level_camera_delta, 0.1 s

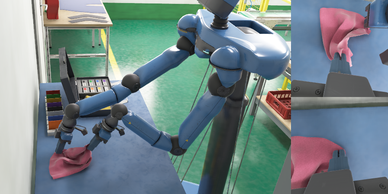R -334 1084 1308, -30 95 -13, -39 0 92, 2. L -172 1007 1254, -54 83 -13, -22 0 98, 2. Base. Camera 1102, 4 50 87, 100 -8 0

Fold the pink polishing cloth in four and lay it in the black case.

R504484504499505503501 L502495497498504499501 B500500500
